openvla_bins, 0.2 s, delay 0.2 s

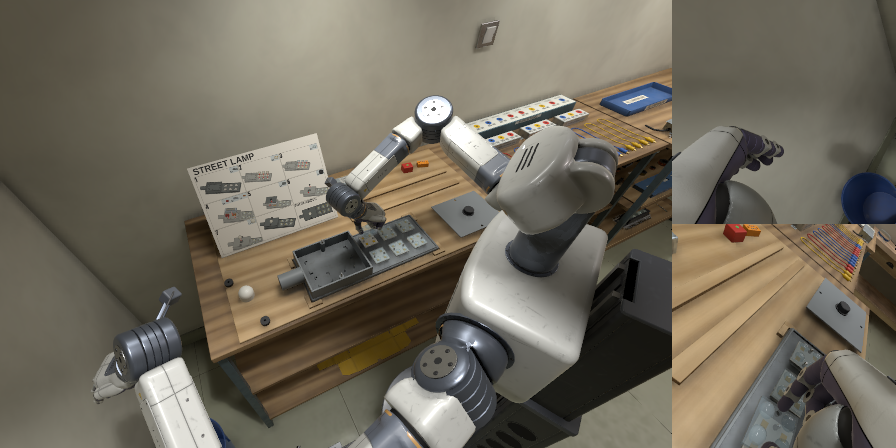R 100 13 1052, 0 65 76, 86 -38 33, 18, tips 15 24 124, 16 70 125, 7 45 63, -11 43 56, -22 42 51. L -369 301 633, 3 69 73, 100 2 -6, 96, tips 15 12 123, 21 -106 124, 4 -106 125, -13 -107 122, -28 -104 102. Base. Camera 854, -4 -69 -72

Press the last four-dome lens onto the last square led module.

128 128 128 128 128 129 9 128 128 128 128 128 128 128 128 128 128 128 128 128 128 128 128 128 128 128 128 128 255 128 128 128 128 128 128 128 128 128 128 128 128 128 128 128 128 128 128
